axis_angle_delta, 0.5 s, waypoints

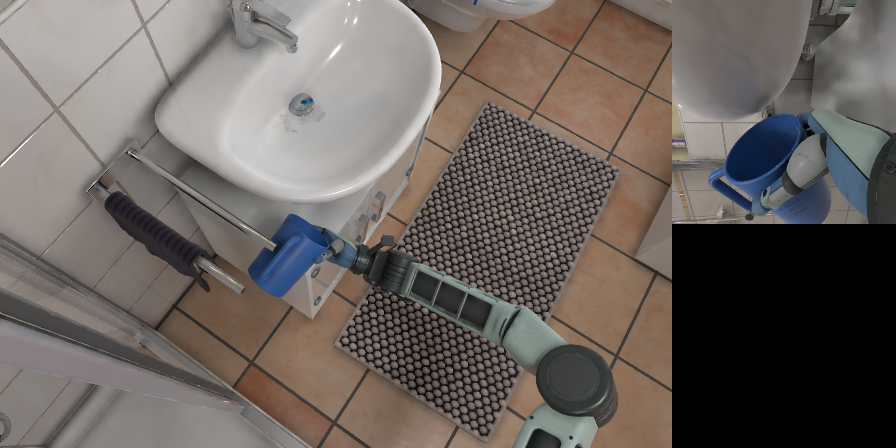R 803 -523 720, 48 67 57, 87 -33 -36, 81, tips 12 -13 102, 18 94 101, 3 93 104, -10 90 102, -23 89 84. Camera 561 -255 1746, 19 -31 -93, -83 -56 2

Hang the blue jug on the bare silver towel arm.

position: 5.4 0.1 -0.2; rotation: 0.57 -0.32 -0.76 0.3; gripper: 7.8; thumb: -0.2 3.1 0.2; index: 0.0 -2.5 0.5; middle: 0.0 -2.0 0.2; ring: 0.0 -1.2 0.3; little: 0.0 0.0 0.0
